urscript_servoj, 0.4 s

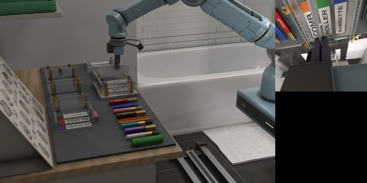R joints 21 51 -18 71 1 67 -60, 622 -316 123, 7 0 -100, -1 -100 0, 2. Torso joints 506. Base. Camera 966 1194 665, -25 -88 -39, -96 28 -1
servoj([0.3586, 0.8931, -0.3167, 1.2387, 0.0146, 1.1759, -1.0430])
rq_move(249)
set_torso([0.506])
set_base([0.000, 0.000, 0.0000])

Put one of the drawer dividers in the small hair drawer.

servoj([0.3457, 0.8991, -0.3115, 1.2699, 0.0318, 1.1324, -1.0230])
rq_move(255)
